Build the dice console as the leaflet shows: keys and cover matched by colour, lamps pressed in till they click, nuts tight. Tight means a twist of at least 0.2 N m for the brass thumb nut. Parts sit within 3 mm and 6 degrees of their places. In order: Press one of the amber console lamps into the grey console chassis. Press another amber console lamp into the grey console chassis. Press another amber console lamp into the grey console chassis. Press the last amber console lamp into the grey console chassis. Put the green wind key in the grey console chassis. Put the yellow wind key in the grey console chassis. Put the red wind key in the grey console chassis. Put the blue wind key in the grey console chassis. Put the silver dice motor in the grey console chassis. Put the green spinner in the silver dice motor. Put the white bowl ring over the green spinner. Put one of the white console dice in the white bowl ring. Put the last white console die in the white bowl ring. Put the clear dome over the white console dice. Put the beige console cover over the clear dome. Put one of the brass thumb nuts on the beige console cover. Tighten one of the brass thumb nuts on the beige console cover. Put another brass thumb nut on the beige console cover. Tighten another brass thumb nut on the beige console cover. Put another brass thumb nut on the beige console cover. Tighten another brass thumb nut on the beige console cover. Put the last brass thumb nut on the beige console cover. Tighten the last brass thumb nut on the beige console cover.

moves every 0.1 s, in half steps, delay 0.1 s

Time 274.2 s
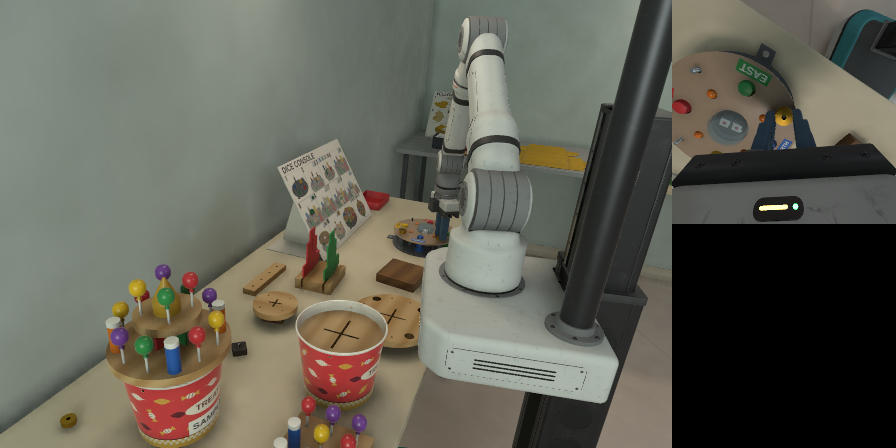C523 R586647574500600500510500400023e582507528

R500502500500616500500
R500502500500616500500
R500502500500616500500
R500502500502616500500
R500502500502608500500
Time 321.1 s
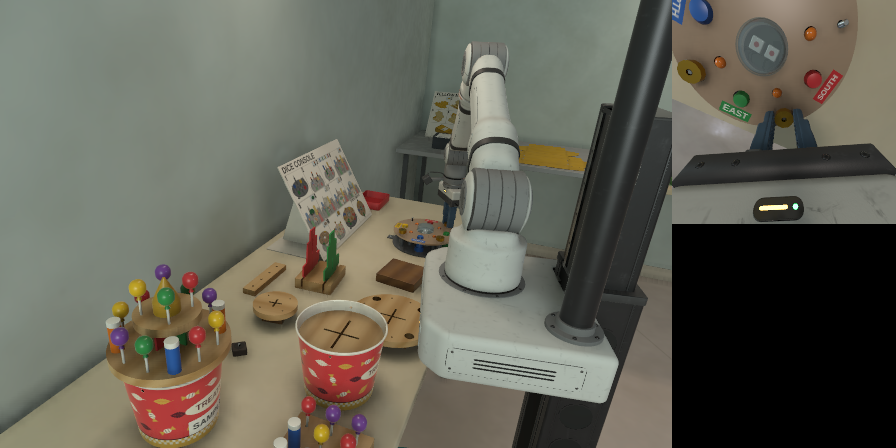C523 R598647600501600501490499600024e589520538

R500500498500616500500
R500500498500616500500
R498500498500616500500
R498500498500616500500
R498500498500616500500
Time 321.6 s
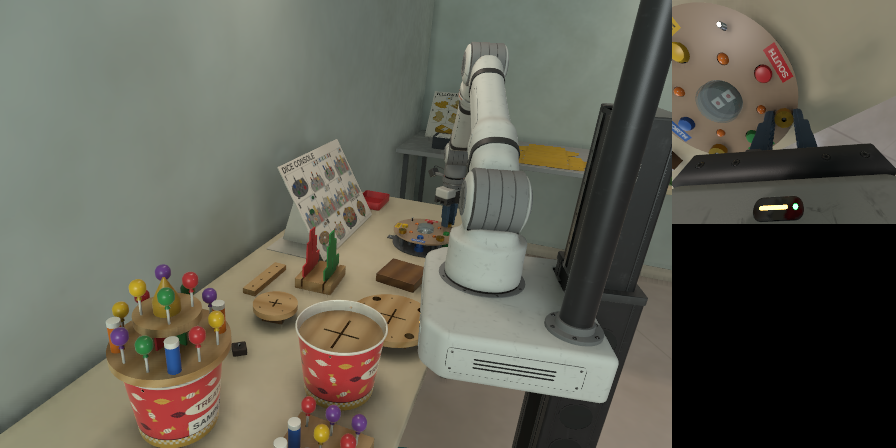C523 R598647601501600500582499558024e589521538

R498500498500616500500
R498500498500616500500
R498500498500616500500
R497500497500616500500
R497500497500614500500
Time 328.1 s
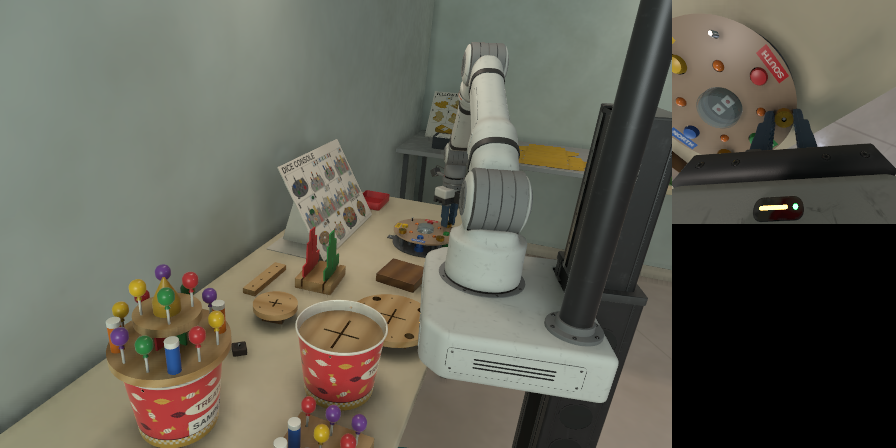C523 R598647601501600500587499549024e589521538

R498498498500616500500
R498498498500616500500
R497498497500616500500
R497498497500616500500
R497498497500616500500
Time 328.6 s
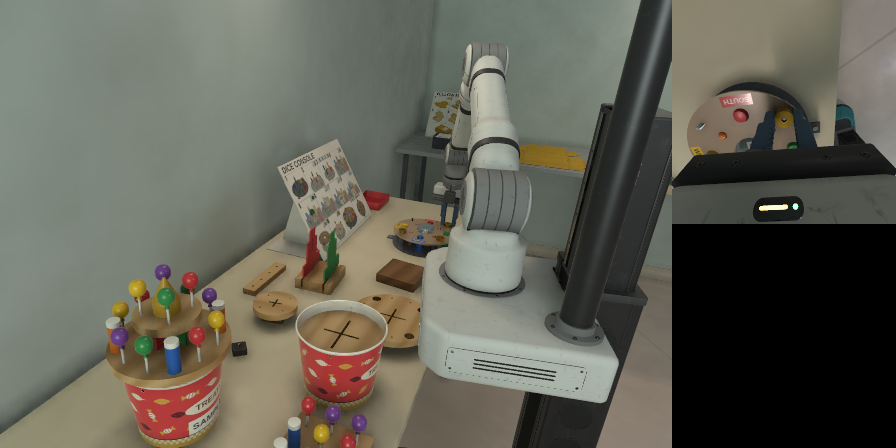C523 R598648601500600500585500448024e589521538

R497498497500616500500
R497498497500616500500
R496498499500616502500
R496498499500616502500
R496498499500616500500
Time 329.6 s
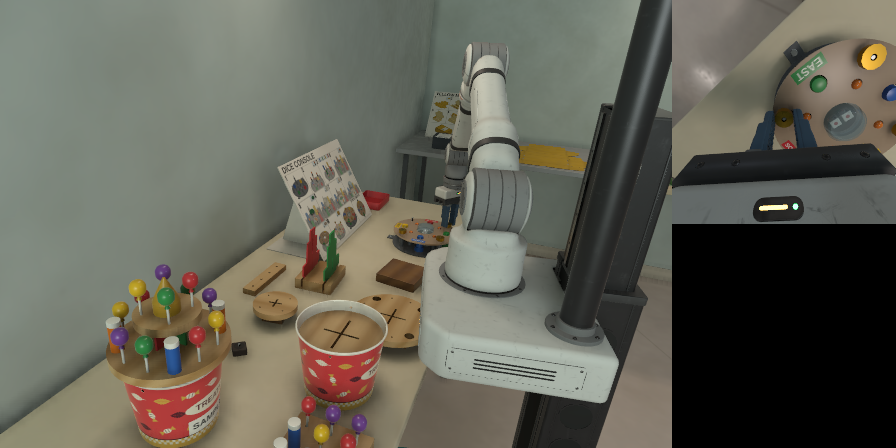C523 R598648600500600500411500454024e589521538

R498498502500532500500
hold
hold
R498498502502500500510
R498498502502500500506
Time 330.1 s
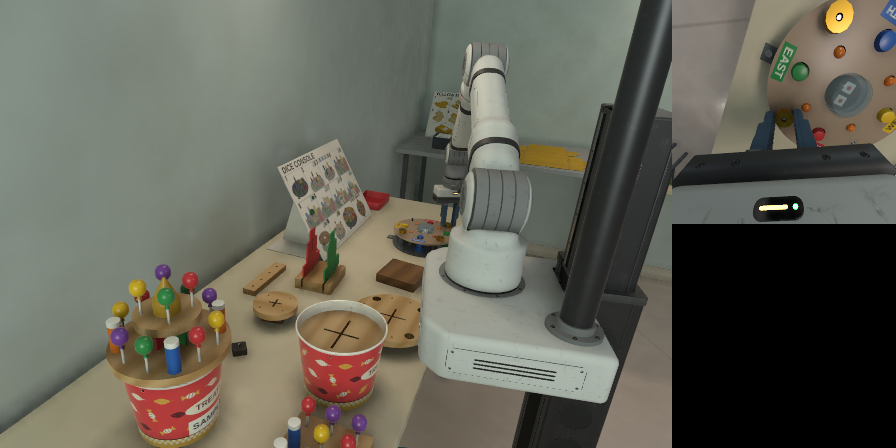C523 R598648600500600500401500487024e589521538

hold
hold
R500498500500482500500
R500500500500438500500
R500500500500400500500
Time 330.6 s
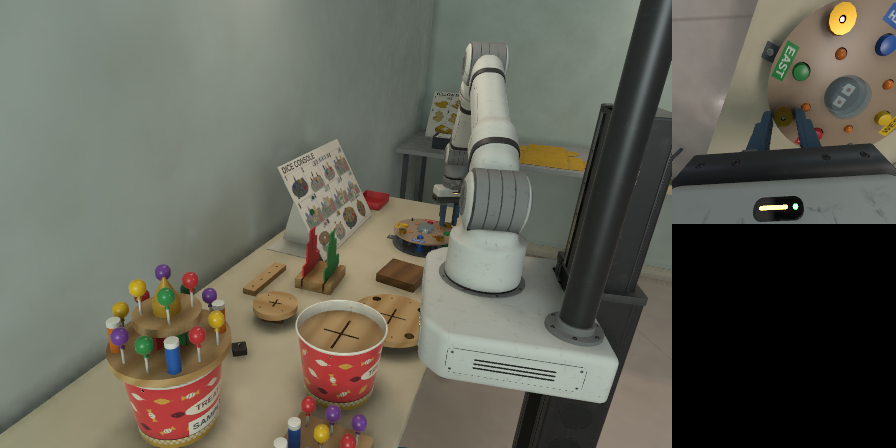C523 R598647600500600501403500477030e589520538

R500500500500384500500
R500498500500382500500
R500498500500382500500
R500500500500382500500
R500500500500384500500
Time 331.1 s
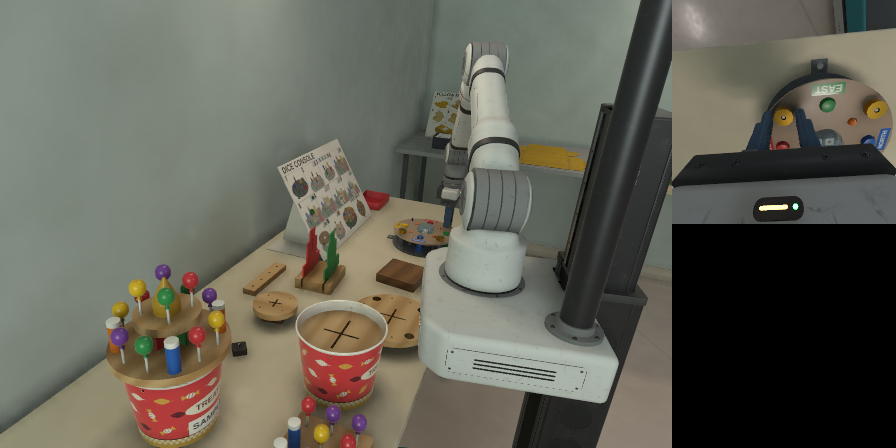C523 R597647600500600500471501404030e589520538

R500500500500384500500
R500500500498382500500
R500500500498382500500
R500500500500382500500
R500500498500382500500
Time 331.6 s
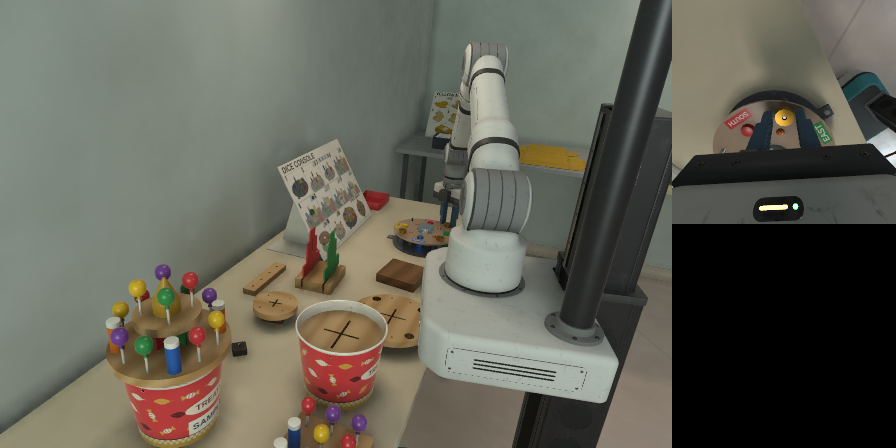C523 R597647600501600500570499429030e589521538

R500498498500384500500
R500500500500384500500
R500500500500382500500
R500500500500382500500
R500498500500382500500
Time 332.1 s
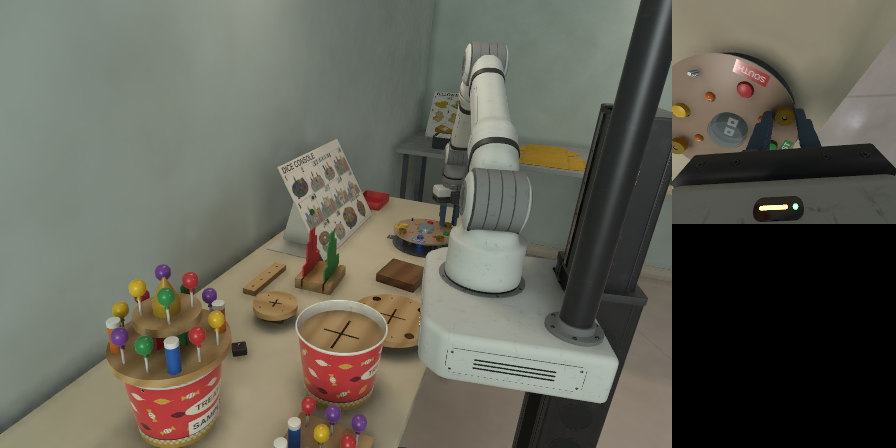C523 R598647600501600500596499528030e589520538

R500500500500384500500
R500500500500384500500
R500500500500382500500
R500500500500382500500
R500500500500400500470
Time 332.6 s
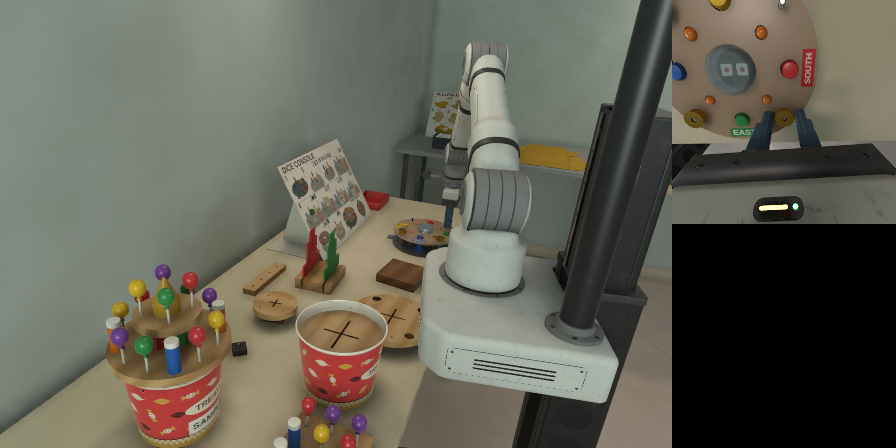C523 R598647600500600501522499598030e589520538

R500500500500444500500
hold
hold
hold
hold
R500498500500516500500
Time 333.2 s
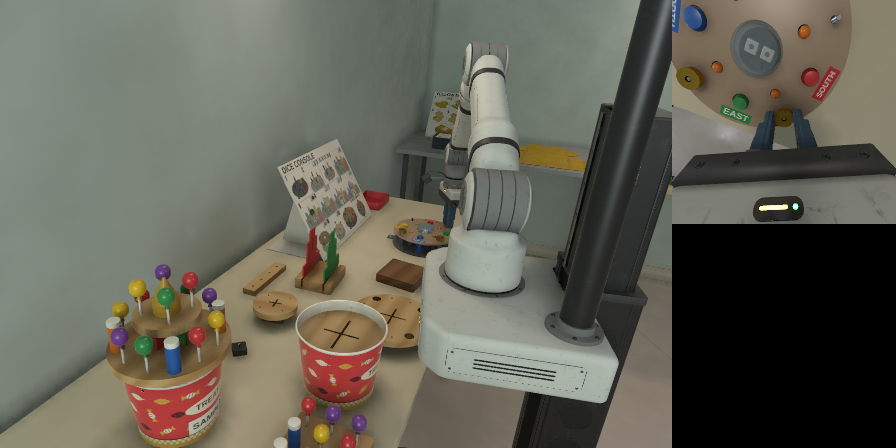C523 R598647600500600501487499599024e589520538

R500498500500558500500
R500498500500592500500
R500498500500606500500
R500498498500608500500
R500498498500610500500
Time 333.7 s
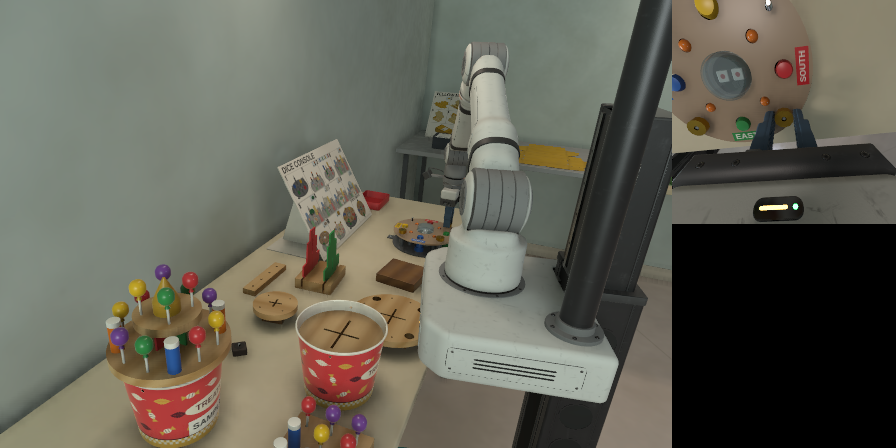C523 R598647601500600501550499586024e589520538

R498498498498610500500
R498498498498608500500
R498498498500608500500
R498498498500608500500
R498498498500610500500
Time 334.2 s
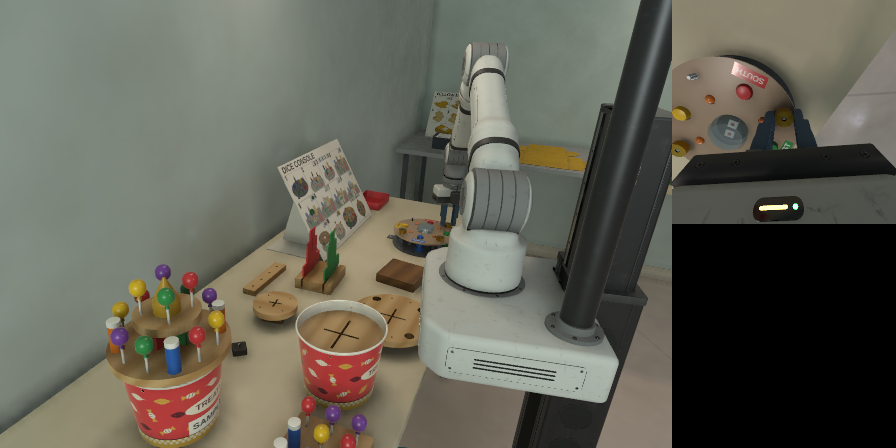C523 R598647601501600500600499505024e589521538

R498498498500610500500
R497498497500608500500
R497498497500608500500
R497498497500608502500
R497498497500610502500
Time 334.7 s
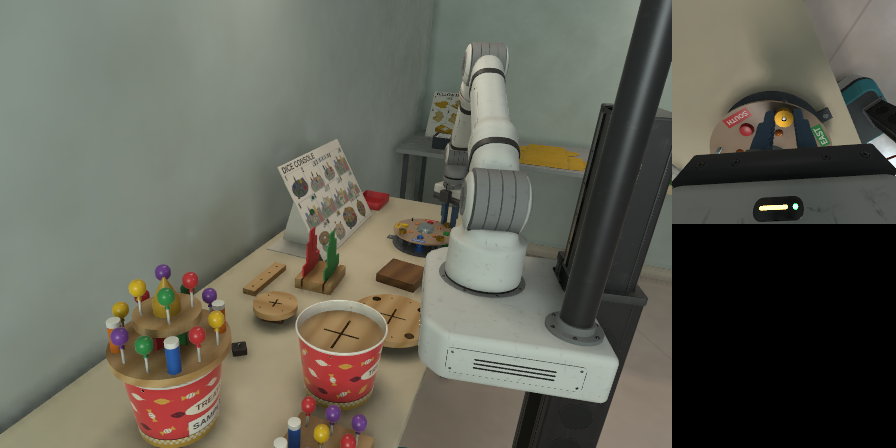C523 R598648601501600500559500419024e589521538

R496498499500604502500
R496498499500590500500
R498498500500578500500
R500498500500566500500
R500498498500556500500
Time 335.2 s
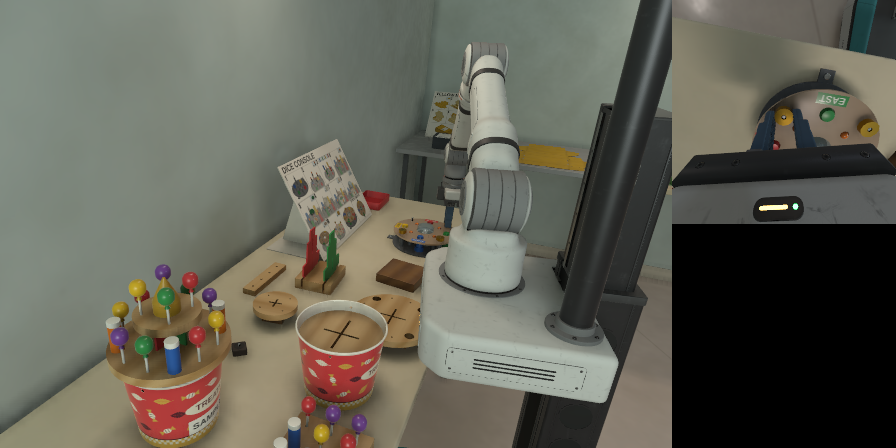C523 R597647601500600500480500402023e589521538

R500498498500546500500
R500498498500534500500
hold
hold
hold
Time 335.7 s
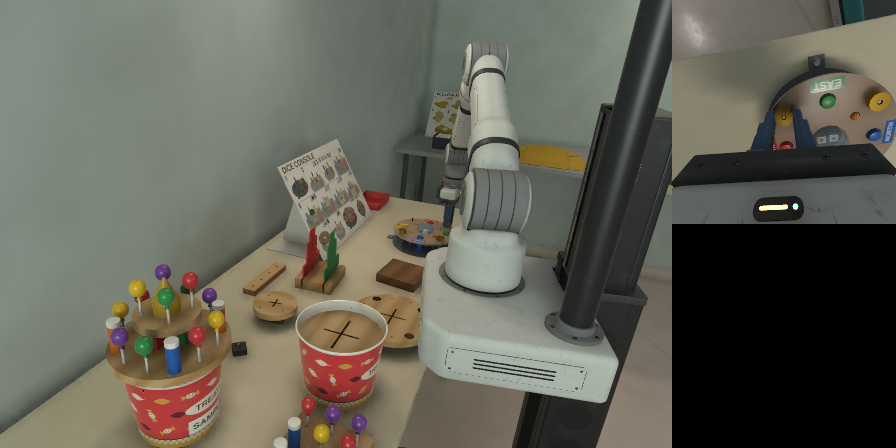C523 R597647601500600501453501412023e589520538

R500498498500502500510
R500498498500502500509
hold
hold
R500494500
R500480500
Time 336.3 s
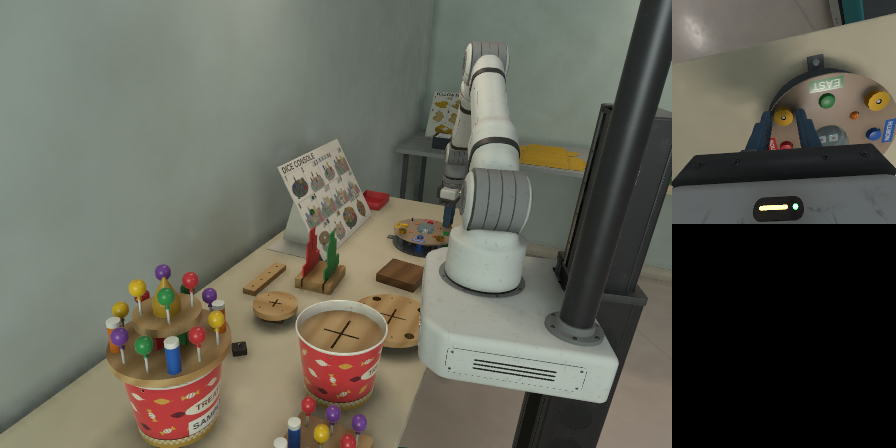C523 R598647600500600501452501412032e589520538

R500458500500498500500
R498428502500494500500
R497404505498484500507
R498390510498468500500
R497388514500454500500
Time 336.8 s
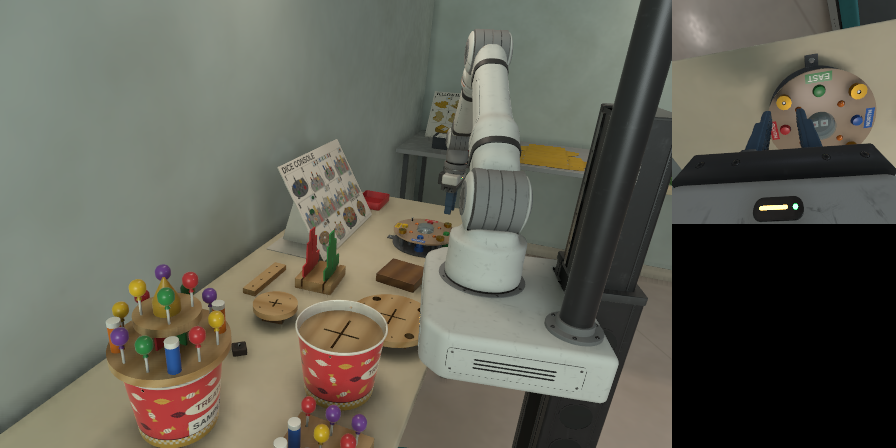C523 R597633601500600501457501410032e588512532

R496396518500440500500
R495410521500428500500
R494424525498420502500
R494434525498414502500
R494442527500410500500
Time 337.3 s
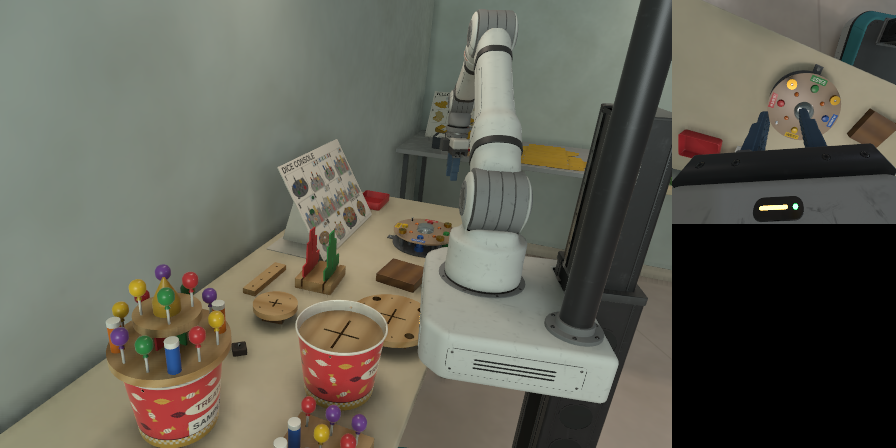C523 R596607606500600500512500401039e586504525

R492450527500408500500
R492458527500404500500
R494468527500406500500
R494476525500412500500
R495488521500428500500
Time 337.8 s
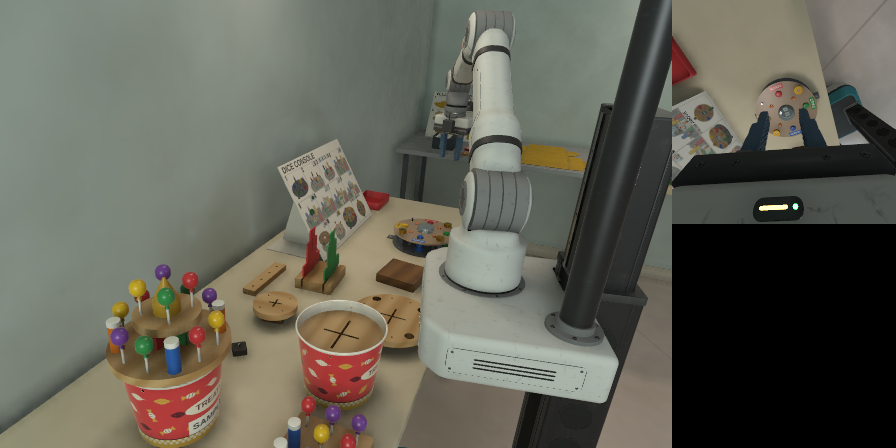C523 R594595613500600500582500443039e585505526

R496500516500452500500
R498506508500472500500
hold
hold
hold
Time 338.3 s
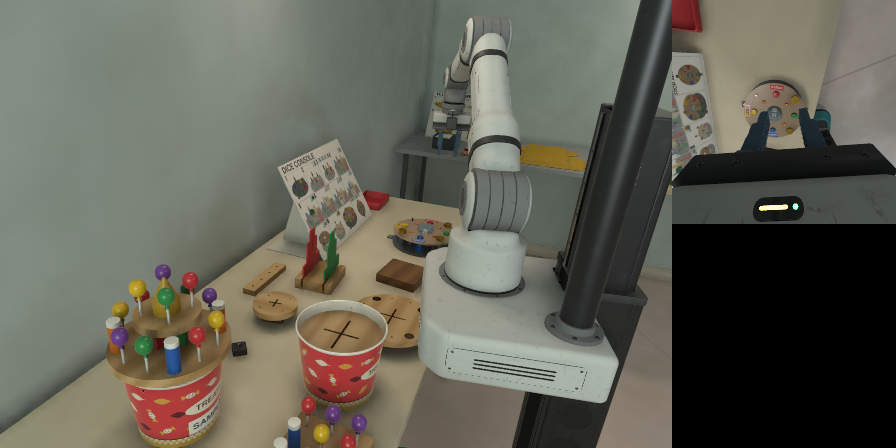C523 R594594616501600500598499481039e585507528

R492500490500496500500
R481498477500490500500
R460496458500482500500
R444494440500474500500
R429492423500466500500
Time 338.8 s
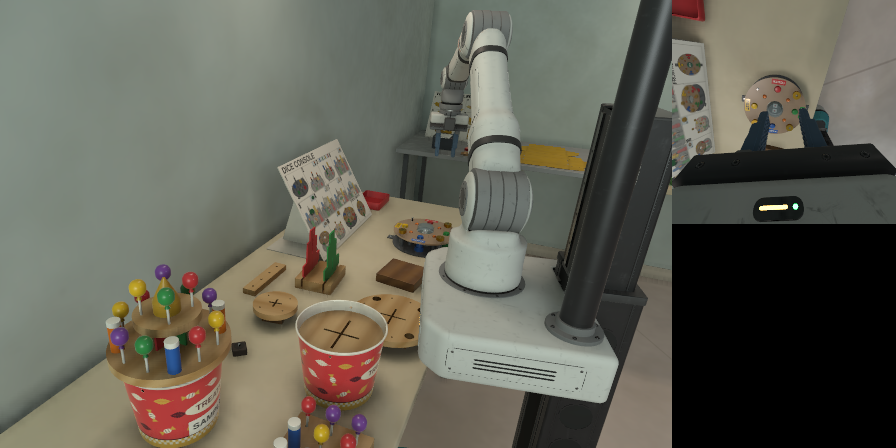C523 R590594611501600500599499487039e583503525

R423492415500462500500
R419492412500460500500
R417492412498460500500
R417492412498460500500
R417492412500460502500
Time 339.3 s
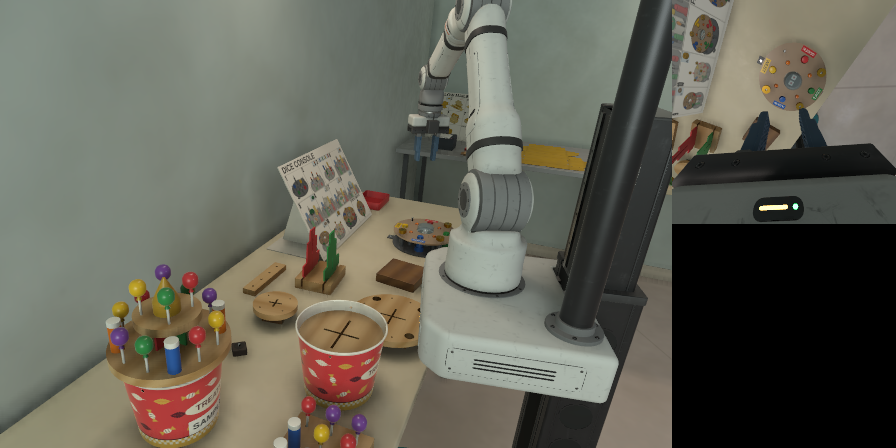C523 R569592590501600500598499521039e574490508

R417494414500460502500
R417494414498460500500
R417494414498460500500
R417494414498460502500
R414494415500460502500
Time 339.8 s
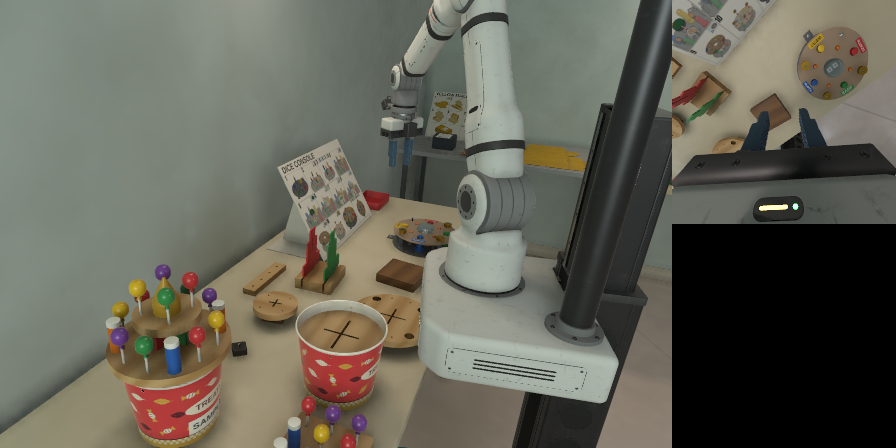C523 R547590567501600501583498555039e567482491

R414494417500460502500
R414494417498460500500
R414494415498460500500
R414496415500460502500
R415496413500460502500
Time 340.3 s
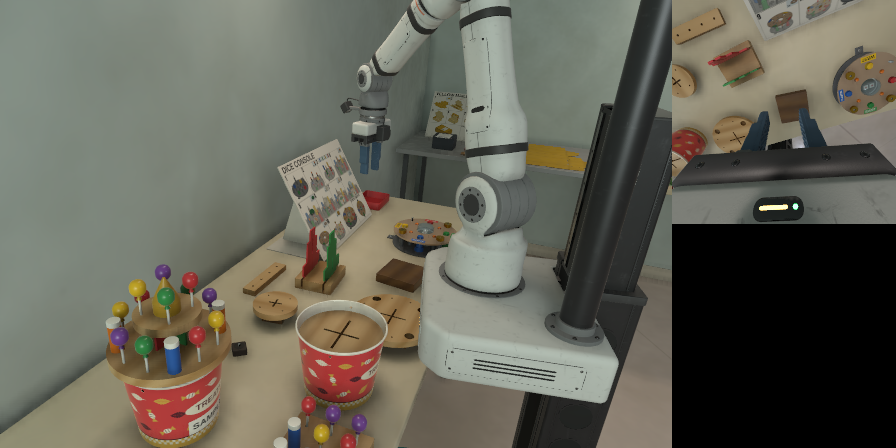C523 R524589545501600501558499582039e563478478

R414496415498460502500
R415498413498462500500
R417498412500462502500
R418498410500462502500
R420498410498460502500
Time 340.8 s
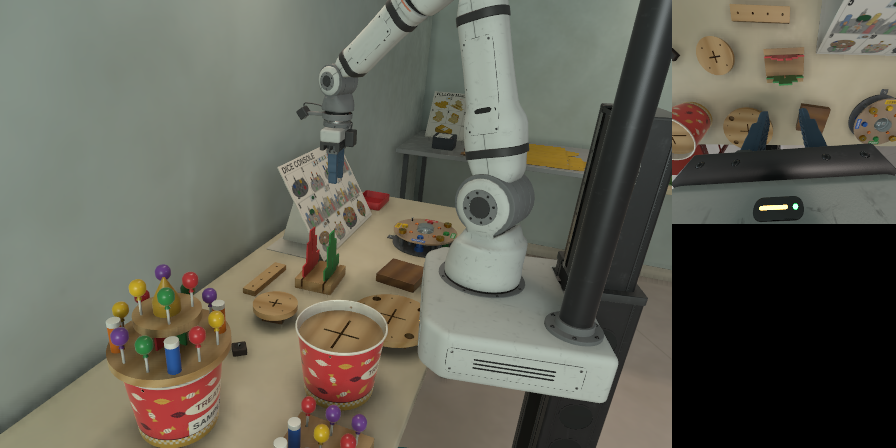C523 R502589521501600501525498597039e559477470

R420502410498460500500
R420504408498460502500
R423506407500462502500
R423508407500460502500
R424512409498460500500
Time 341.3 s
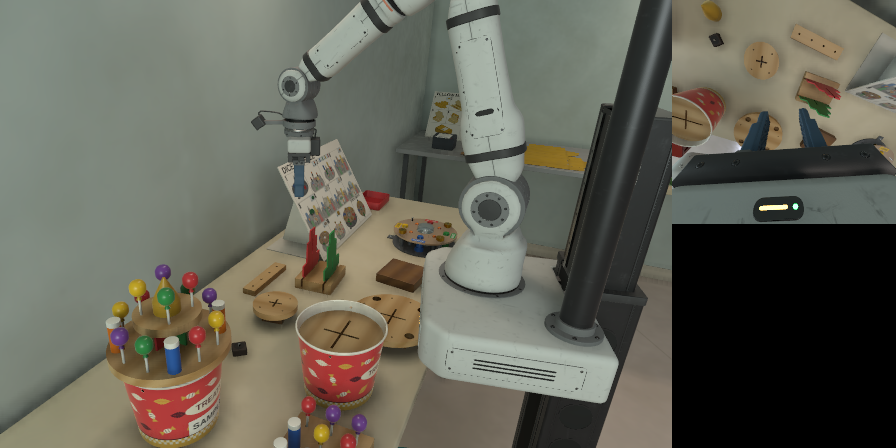C523 R482589497501600501489499599039e551478465

R431518417498464500500
R440524431498470502500
R459526454500480502500
R479526477500490502500
R492516492
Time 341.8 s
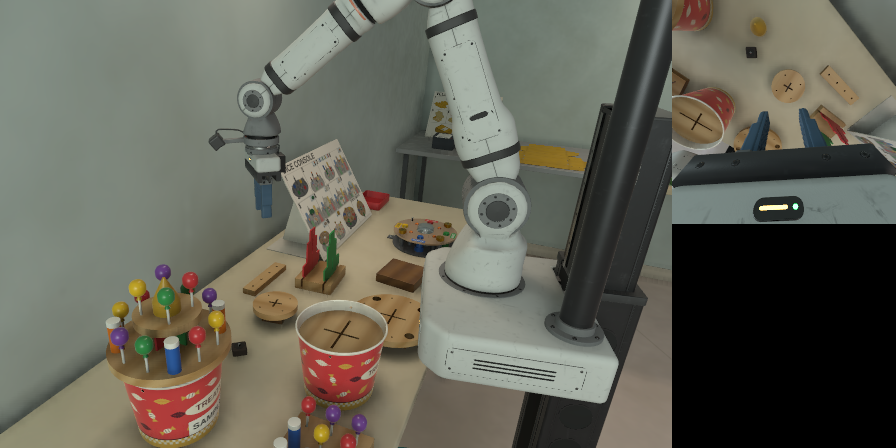C523 R466594478500600501460499592039e540482462

hold
hold
hold
hold
B497500500
B489500500
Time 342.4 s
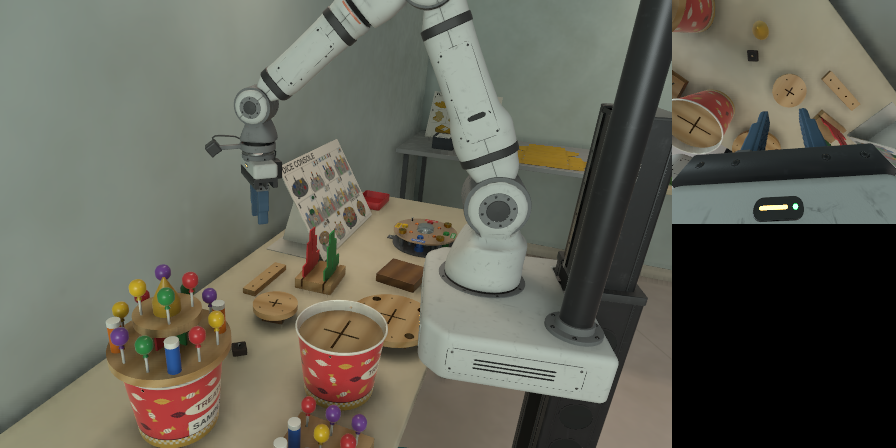C523 R465596477500600501459499591039e538482461

R502498498 B477500500
B466500500
B457500500
B452500500
B450500499
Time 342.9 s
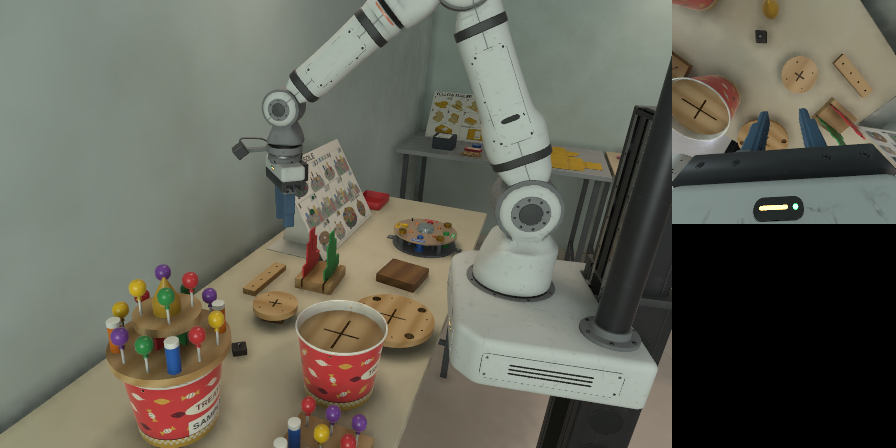C523 R481596473500600501459499591039e552482459

B452500499
B456500499
B465500499
B476500499
B488500499
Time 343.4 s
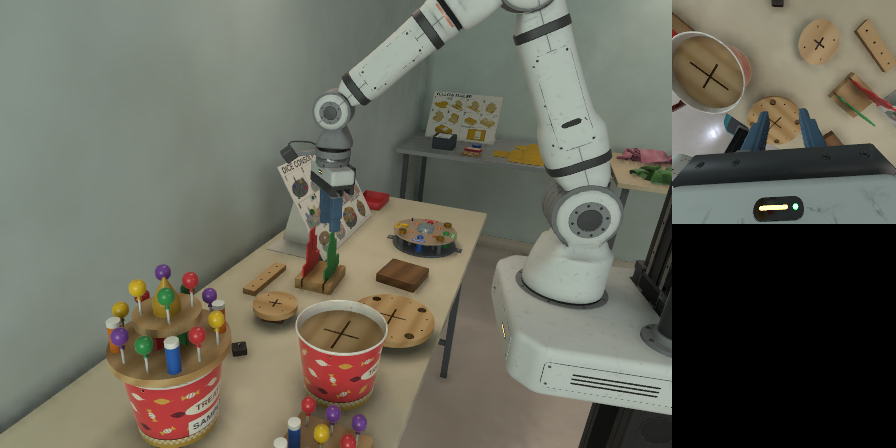C523 R503596469499600501459499591039e574482454

B495500495
B497500488
B495500476
R502498500 B493500464
R502500502 B491500452
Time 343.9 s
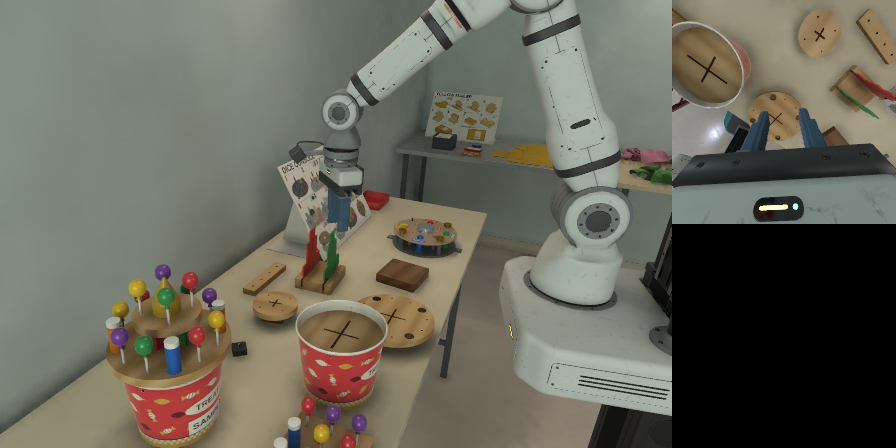C523 R506596471500600501461499592039e579482454

B488500439
R502500502 B486500428
B485498419
B483498407
R500500502 B482499394
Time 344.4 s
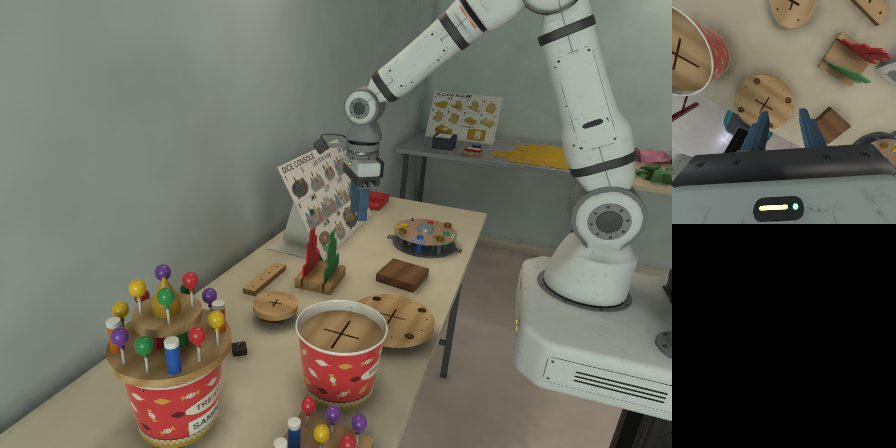C523 R518596488500600501476499597039e586482459

B482498386
R502500502 B482496378
B478499369
R503498497 B478497363
B479493366
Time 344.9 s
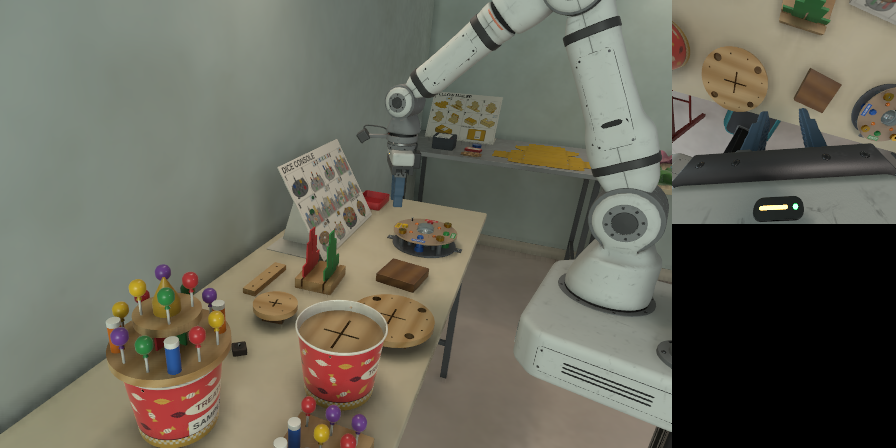C523 R543596511500600501502499600039e601482465

B480494362
B479496358
B481493363
B481492371
B480494375
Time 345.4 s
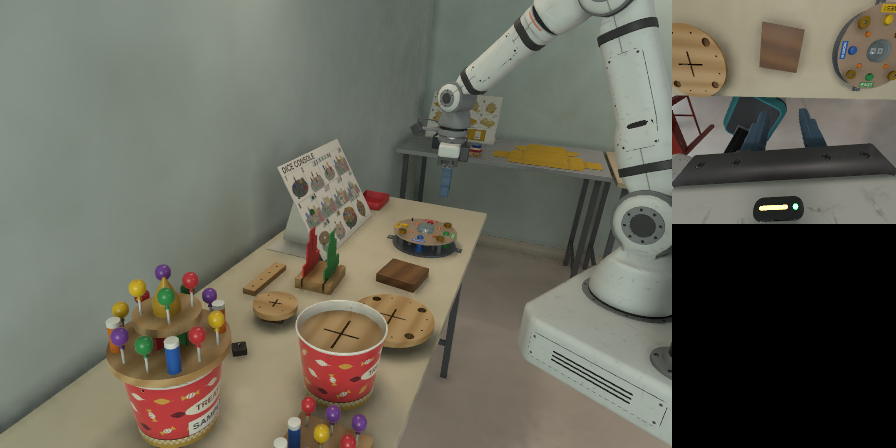C523 R576597531500600501531499595039e618482470

B483491384
B486487400
R502504509 B485490408
R495496493 B486489416
B489485433
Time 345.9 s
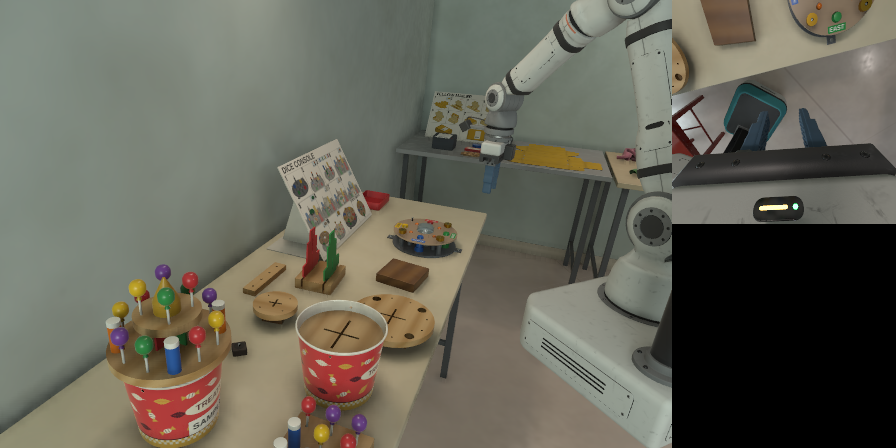C523 R606596539501600501554499584039e633482470

R501504506 B490485444
B492485456
hold
R500500502 B500483481
B505483488
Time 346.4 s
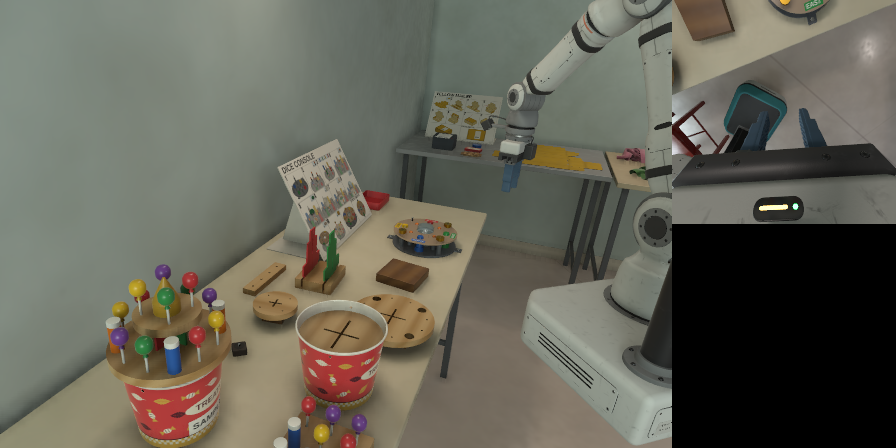C523 R619596542501600501562499578039e639482470

R496500499 B511483498
B516484508
B522484514
B527484516
B532485517
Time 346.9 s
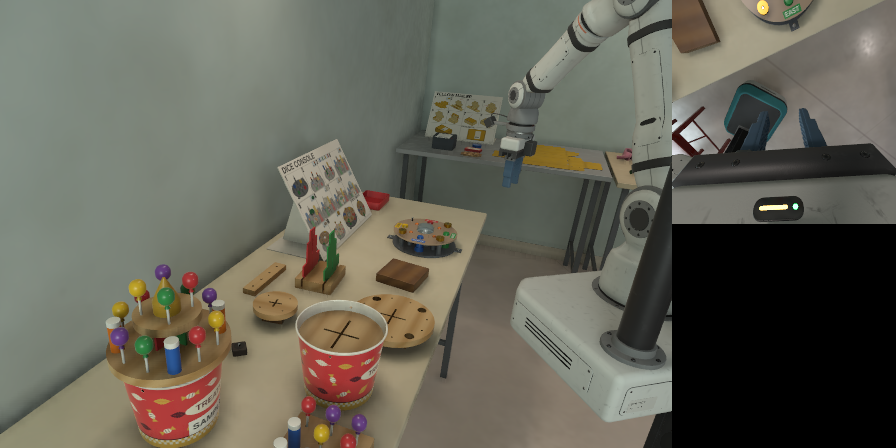C523 R622596553501600501566499575039e639482479

B537486518
B541486518
B543487518
B546487517
B549488518
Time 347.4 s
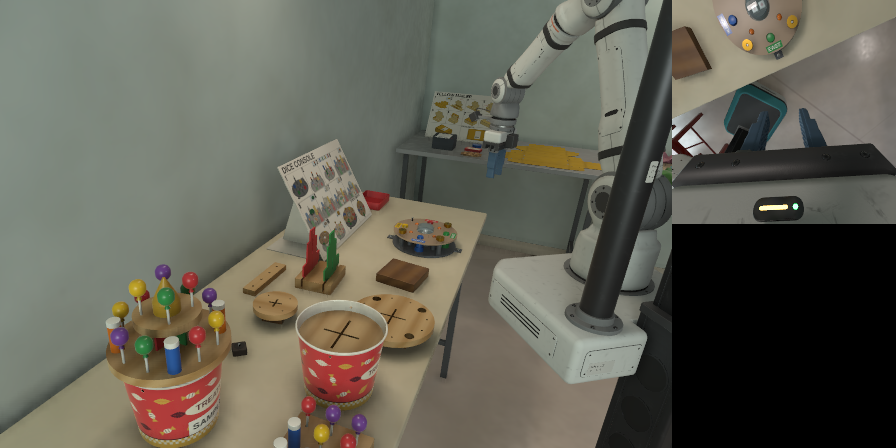C523 R617596574501600501566499575039e635482499

B550489518
B550489518
B551490518
B551491518
B549491518
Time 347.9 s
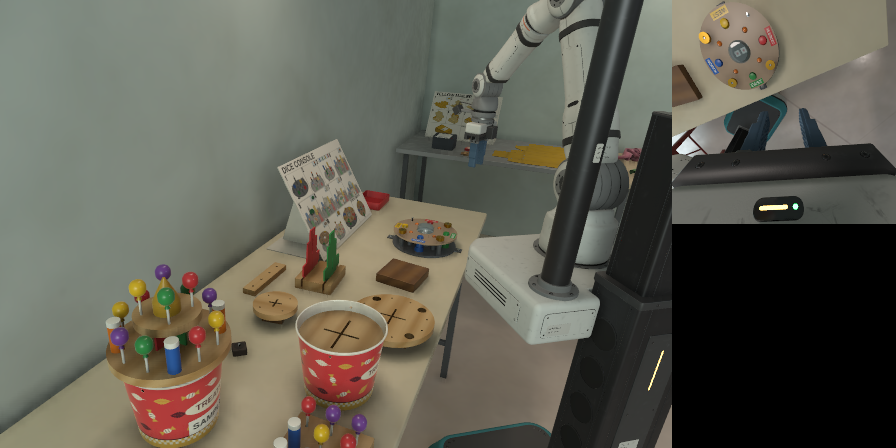C523 R611596601501600501566499575039e628482526

B547492518
B544492518
B541493518
B538493518
B534494518
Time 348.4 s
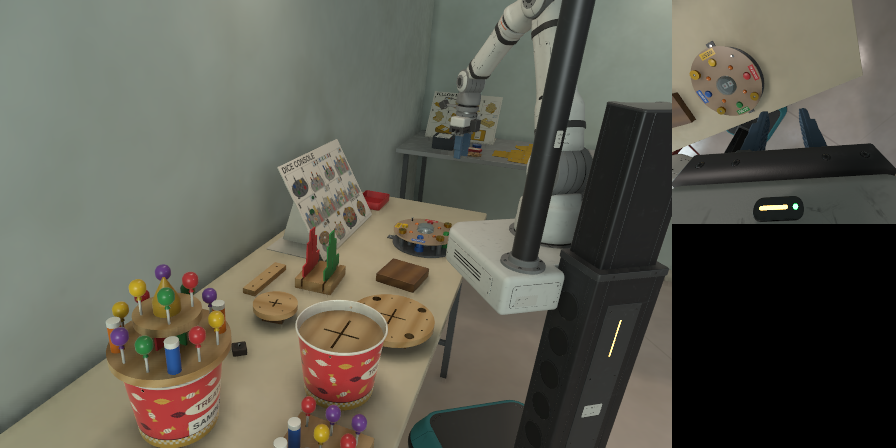C523 R605596625501600501566499575039e623482550

B529494518
B524494518
B519495518
B514495518
B508495518
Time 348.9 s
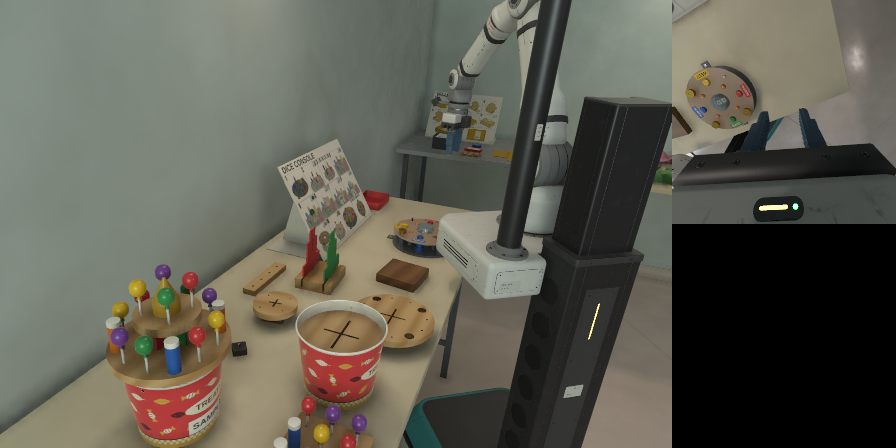C523 R602597638501600501566499575039e619482564

hold
hold
hold
hold
hold
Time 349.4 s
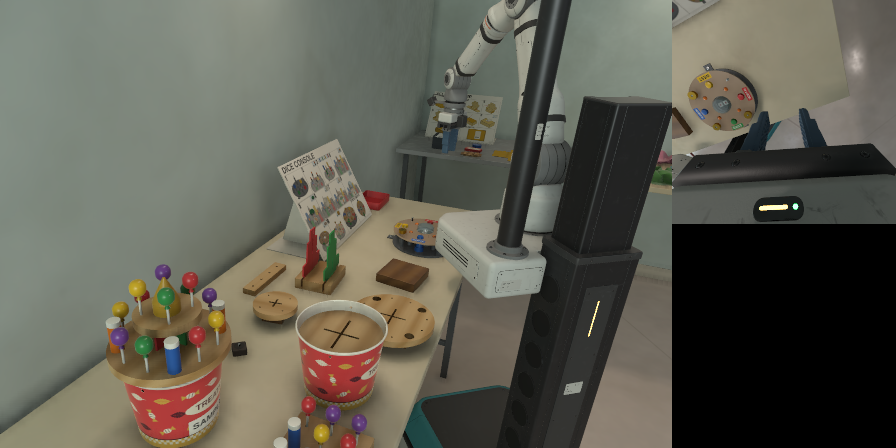C523 R599597639501600501564499577039e618482566

hold
hold
hold
R490502508 B500500500
R477506519500500502500
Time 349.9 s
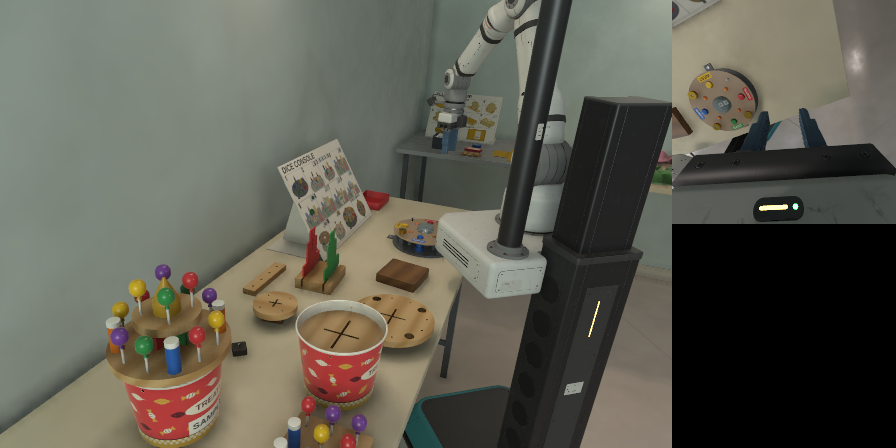C523 R599596638501600501564499577039e618482566

R455514537
R435520551
R415526561503500503500
R403532568505500505500
R396538569508498510500
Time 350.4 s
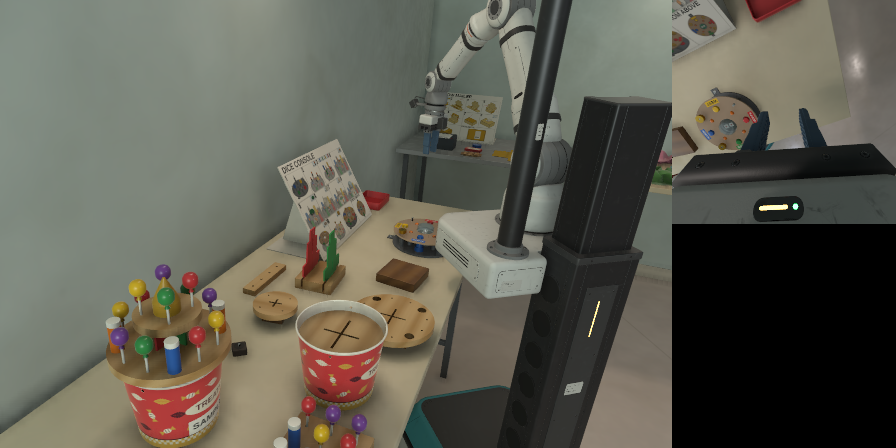C523 R583601651499600502564499577039e611489576

R396542569511498515500
R395544565514500518500
R398546563518500520500
R396550561518500520500
R399554559518498520500
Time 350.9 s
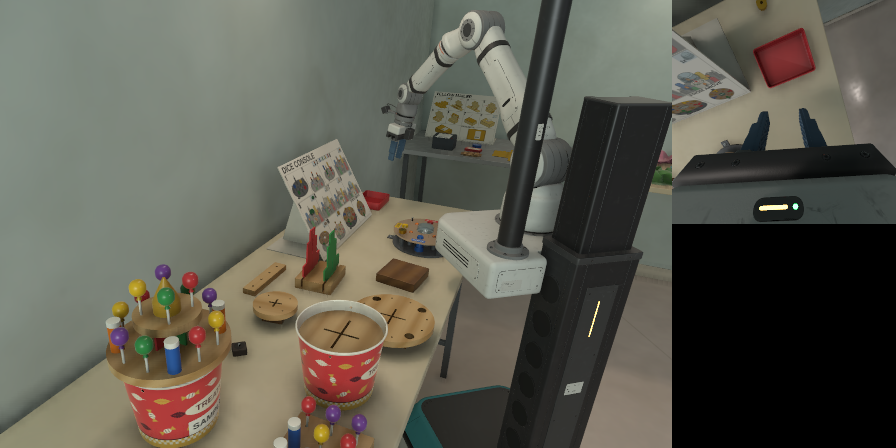C523 R556613668485598512563500577039e599502590

R399558555516498520500
R402562554516500520500
R406568553513500515500
R409574551511500513500
R413582548
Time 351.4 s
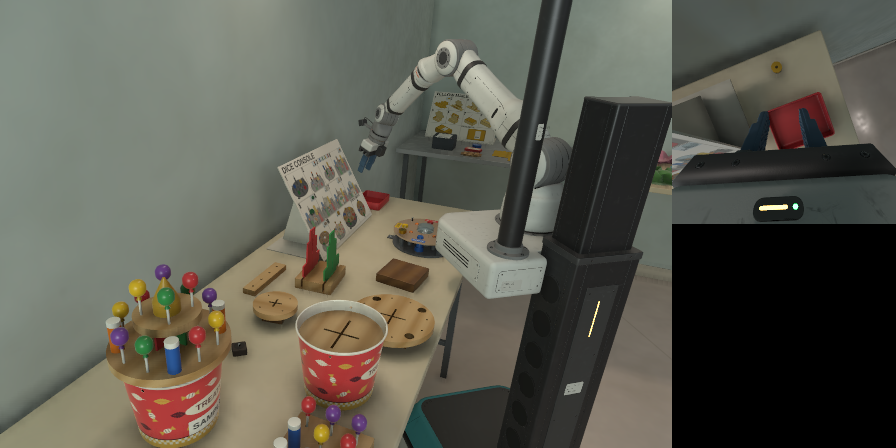C523 R530629682471593524563500578039e587521601

R422586544505500505500
R439582535
R457570527
R476548517
R488530510
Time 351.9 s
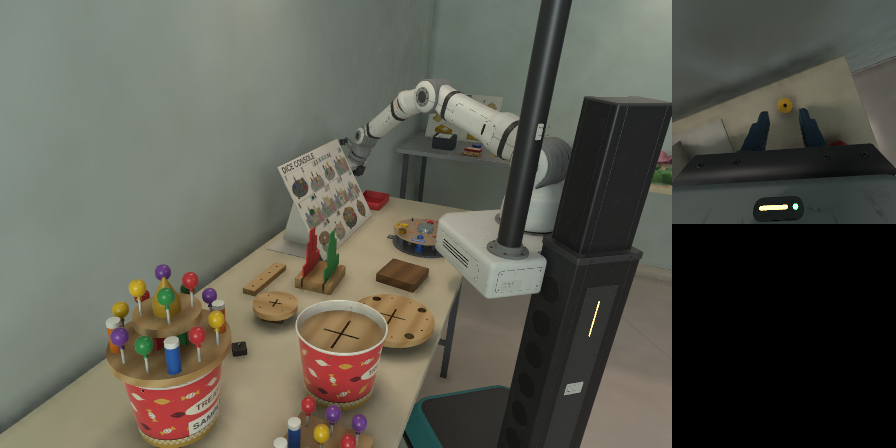C523 R513650692468591526563500578039e576548608

hold
R500502502
hold
hold
hold
R495512505
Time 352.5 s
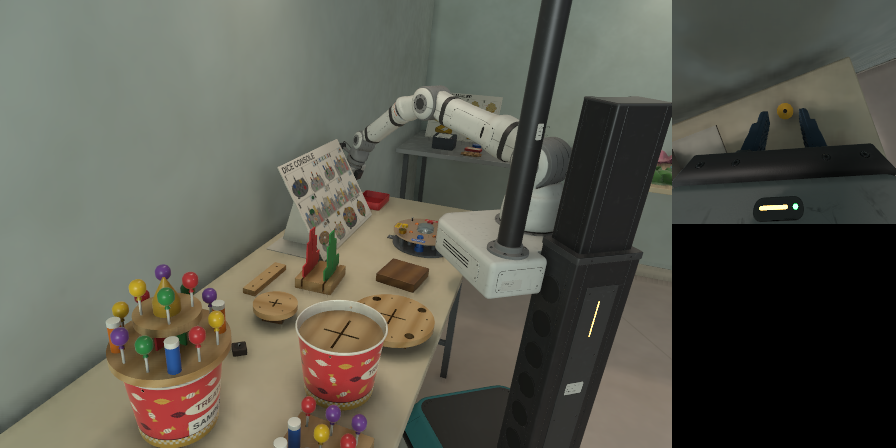C523 R512652693468591526563500578039e575554609

R490526510
R490536510
R494530509
R497518503
hold
